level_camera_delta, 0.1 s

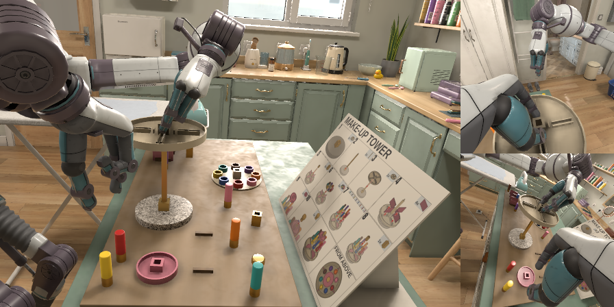R -178 281 487, 0 100 0, 44 0 90, 20, tips 21 30 153, 22 86 155, 9 54 93. L -123 253 752, -48 88 -5, -11 0 99, 12, tips 21 -35 153, 23 -80 155, 8 -55 79. Camera 1343, 3 39 92, 100 -7 0

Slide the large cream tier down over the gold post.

R500500500500500500499t499500500i500500500m500500500 L500507500500500500488t501487497i502514496m500500500
